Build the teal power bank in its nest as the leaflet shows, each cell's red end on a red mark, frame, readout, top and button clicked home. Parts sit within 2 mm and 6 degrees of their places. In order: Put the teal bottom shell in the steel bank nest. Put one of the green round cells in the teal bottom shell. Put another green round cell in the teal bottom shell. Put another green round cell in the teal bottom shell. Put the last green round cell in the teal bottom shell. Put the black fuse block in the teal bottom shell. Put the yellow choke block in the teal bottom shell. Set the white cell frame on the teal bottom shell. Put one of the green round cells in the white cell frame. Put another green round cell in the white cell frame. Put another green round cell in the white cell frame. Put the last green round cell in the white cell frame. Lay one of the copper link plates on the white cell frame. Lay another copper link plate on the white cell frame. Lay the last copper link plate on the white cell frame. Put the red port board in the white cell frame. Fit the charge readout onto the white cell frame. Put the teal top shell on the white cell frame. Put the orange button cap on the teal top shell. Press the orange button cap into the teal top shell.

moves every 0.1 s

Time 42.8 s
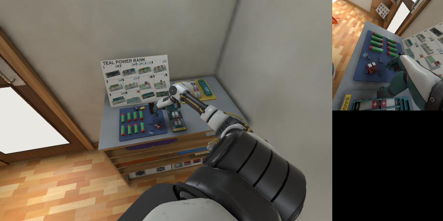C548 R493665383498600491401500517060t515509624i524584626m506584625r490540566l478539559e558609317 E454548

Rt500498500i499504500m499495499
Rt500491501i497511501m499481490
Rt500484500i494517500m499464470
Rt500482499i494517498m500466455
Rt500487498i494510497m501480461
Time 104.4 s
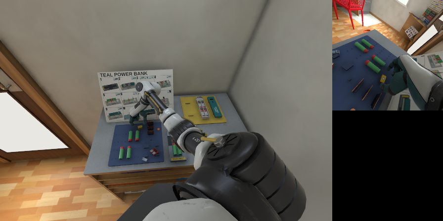C548 R459665368506598480404500471028t516517624i516577625m506544574r490541566l479539559e515616318 E454548

hold
hold
Rt499504500i499496500
hold
Ri500496500
Rt500503500r500500499
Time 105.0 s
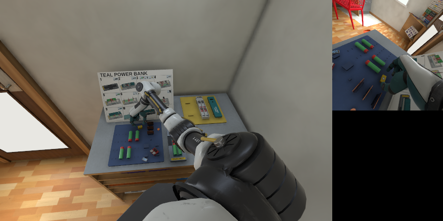C548 R459665368506598480404500471022t515521624i515573625m506544574r490541566l479539559e516616318 E454548

Rt501509499i501491499m500500498r500500498l500500498
Rt500503500i500496500m500500499r500500499l501500500
Rt501510498i501489498m500500498r500500498l501500498
Rt499495501i499504501m500500501r500500501l500500501
R500499499t500495501
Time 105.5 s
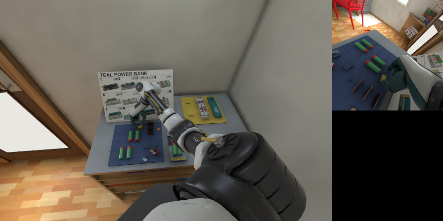C548 R459665368506598480404500471014t515527624i516567625m506544573r490541565l479539558e516616318 E454548

R501503499m500500502
R501507499
R501509499i500501500
R500508499
R500506499
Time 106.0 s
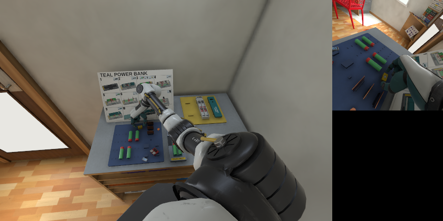C548 R459669368506598480404500471021t515522625i515572626m506544574r490541566l478539559e515616318 E454548

R500505499
hold
R500500498
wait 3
Rt500506500i500494500
hold
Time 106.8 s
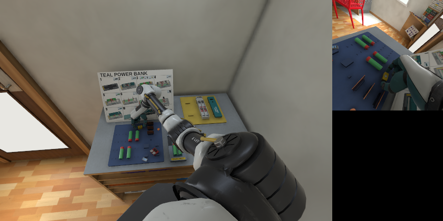C548 R459671368506598480404500471020t515523625i515571626m506544574r490541566l478539559e514616318 E454548

Rt500506500i500494500
Rt500505500i500494500
Rt500500499i500496500
Rt500508498i501491498m500500499r500500499
Rt501516495i502484494m500500497r500500497l501500498
